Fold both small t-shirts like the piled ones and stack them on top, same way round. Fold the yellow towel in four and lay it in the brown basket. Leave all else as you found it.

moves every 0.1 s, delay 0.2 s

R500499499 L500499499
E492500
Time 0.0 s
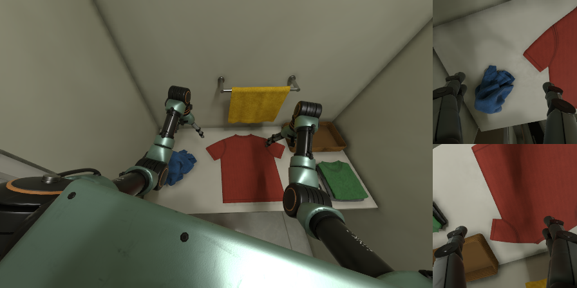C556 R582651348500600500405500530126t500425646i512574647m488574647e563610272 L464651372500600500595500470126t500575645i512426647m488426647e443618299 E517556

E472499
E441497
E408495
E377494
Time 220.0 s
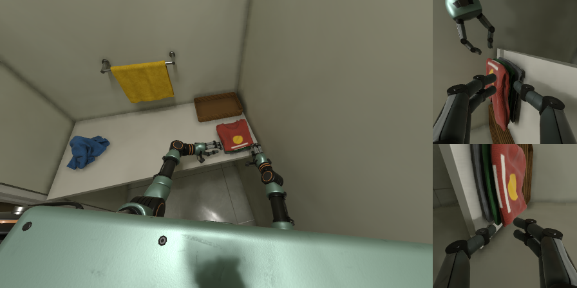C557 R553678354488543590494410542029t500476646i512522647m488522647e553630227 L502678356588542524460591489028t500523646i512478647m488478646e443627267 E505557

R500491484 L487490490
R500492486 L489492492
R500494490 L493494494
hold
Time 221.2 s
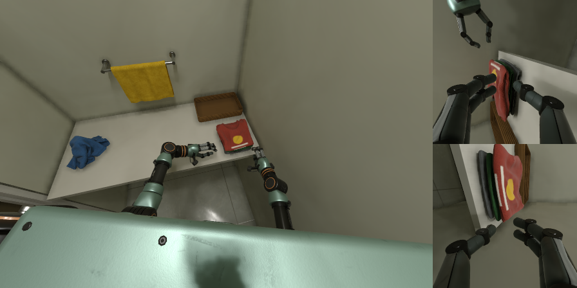C557 R553673347488542590494409542029t500476646i512522647m488522647e552629217 L495673351588541524460591489028t500523646i512478647m488478646e437629260 E505557

hold
hold
R501497499t500492500i500508500m500508500 L497497499497500502500t500508500i500492500m500492500
R501495498t500484500i500516500m500516500 L493494499494500505500t500509500m500491500
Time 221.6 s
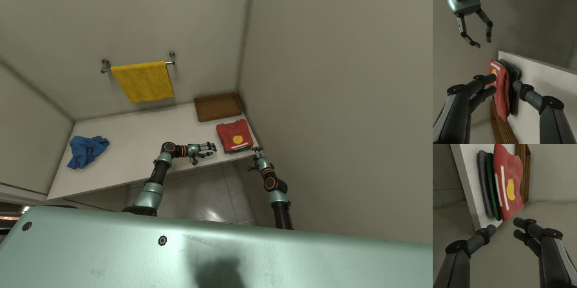C557 R553673347488543590494409542029t500476646i512522647m488522647e552629217 L495673351588541524460591489028t500523646i512478647m488478646e437629260 E505557

R501493497 L489492500491499508500
R501492497 L486491499489497510500m500496500
R501491498 L483491500488495511500
R501491498 L481491501489494512500
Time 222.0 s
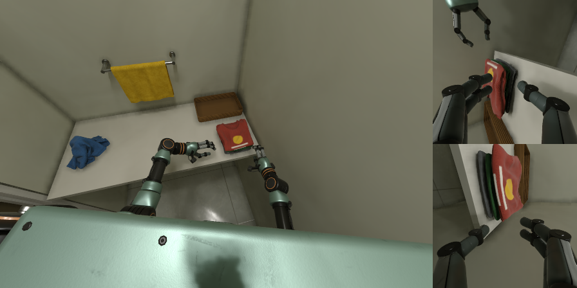C557 R553672346488543590494410542056t500463646i512535647m488536647e553629216 L491671351584550521453586480044t500531646i512471647m488470646e436629260 E505557

R501492497 L480491502489493512500
R501492497 L480491502490492511500
R501493497 L480490502491491511500
R500493498 L480490502492490511500
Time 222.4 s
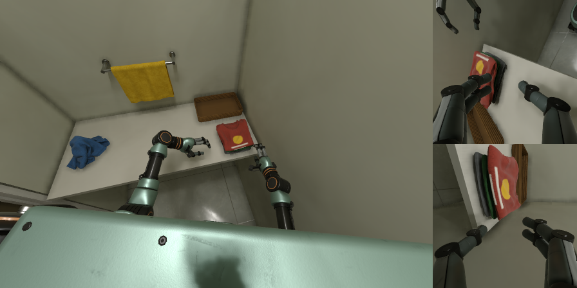C557 R554668345488543590494409542060t500461646i512538647m488538647e553629215 L483668352572567519442573462045t500532646i512470647m488470646e434628261 E505557

R500493498 L479489503492489511500
R501493498 L478489503493488510500
R501493498 L479489502494487509500
R501493498 L479488502495487509500
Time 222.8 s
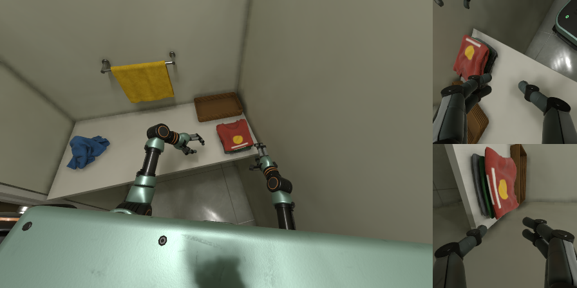C557 R554666345488543590494410542060t500461646i512538647m488538647e553629214 L474665353558579520439558446045t500532646i512470647m488470646e433628263 E505557

R500493498 L479487502495487509500
R501494498 L479486502496486509500
R501494498 L479486502497485508500
R501494497 L479486501497485507500
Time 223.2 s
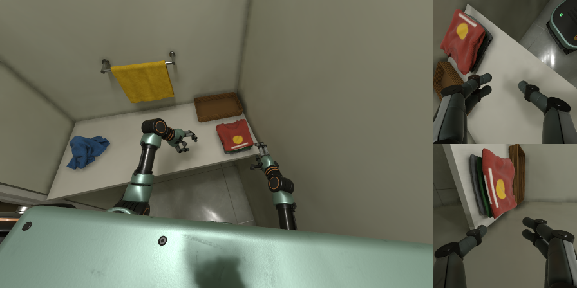C557 R554663344488543590494409542060t500461646i512538647m488538647e553628213 L465660355543587523444546431045t500532646i512470647m488470646e431627264 E505557

R500494497 L479486501498485507500
R500494498 L480485501498484507500
R501495498 L480484500499484506500
R501495498 L480484500499484506500
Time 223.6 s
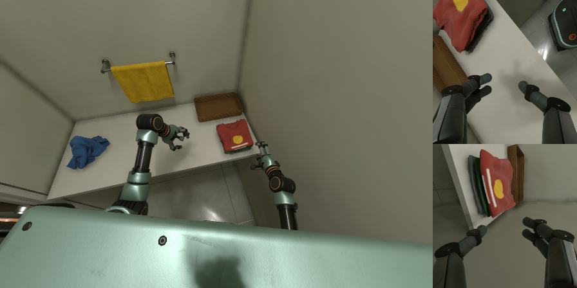C557 R554661344488542590494409542060t500461646i512538647m488538647e553628212 L456655356528592528457538418045t500532646i512470647m488470646e430627265 E505557

R501494498 L481484499500484506500
R500494498 L482483499500484505500
R500496498 L485486498501487504500
R500497498 L489490499501491503500
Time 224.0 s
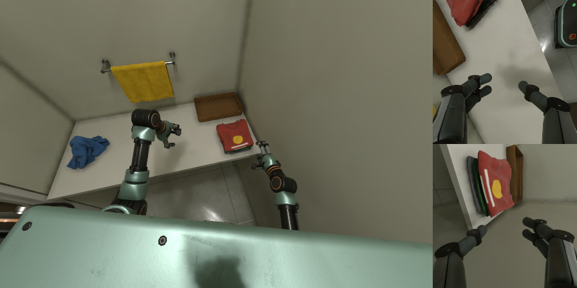C557 R555659343488542590494409542060t500461646i512538647m488538647e553628212 L447648356514594532474535410045t500532646i512470647m488470646e429627266 E505557

L495495499
hold
L500499499
hold
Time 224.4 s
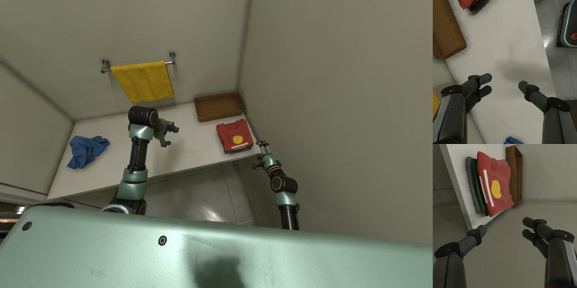C557 R555658343488543590494409542060t500461646i512538647m488538647e553628212 L443645356507594534483534408045t500532646i512470647m488470646e428626267 E505557

hold
L500499499500499500500
B501502501
B504508504
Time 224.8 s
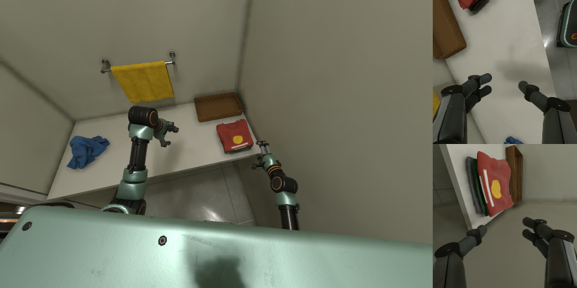C557 R555658343488543590494409542060t500461646i512538647m488538647e553628212 L443645356507594534483534408045t500532646i512470647m488470646e428626267 E505557

R500499500 B508517509
B512527514
B516536519
B520545523
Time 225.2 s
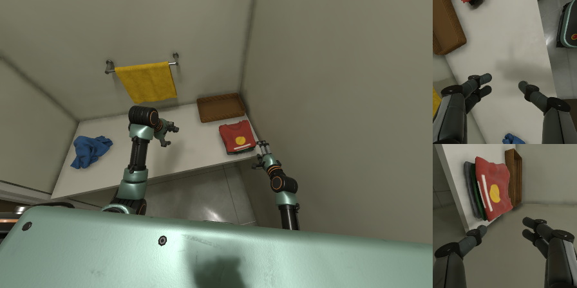C557 R554658344488542590494409542060t500461646i512538647m488538647e553628212 L442645357506594534483534408045t500532646i512470647m488470646e428626267 E505557

B523551526
B525557529
B527561532
B528563533
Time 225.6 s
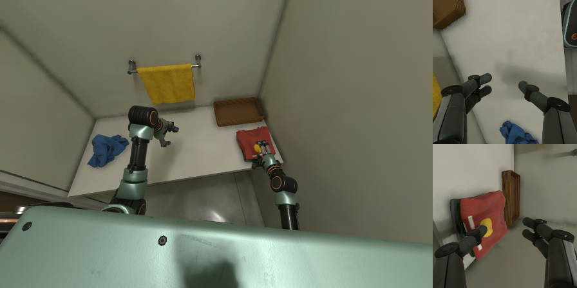C557 R555658343488542590494409542060t500461646i512538647m488538647e556628210 L443645357506594534483534408045t500532646i512470647m488470646e431626266 E505557

L499499498 B529566534
B529567535
B528564533
B527561532
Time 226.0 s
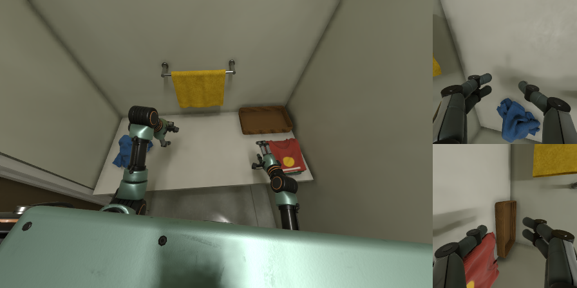C557 R555658343488542590494409542060t500461646i512538647m488538647e556628209 L443645356506594534483534408045t500532646i512470647m488470646e431626265 E505557

B525556530
B522552528
B520546524
B516536519
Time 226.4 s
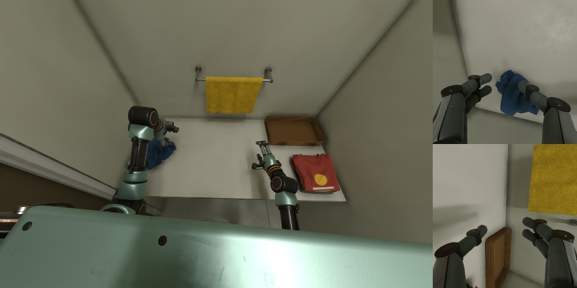C557 R555658343488543590494410542060t500461646i512538647m488538647e556628209 L443645356507594534484534408045t500532646i512470647m488470646e432626265 E505557

B513528515
B509520510
B505509504
hold
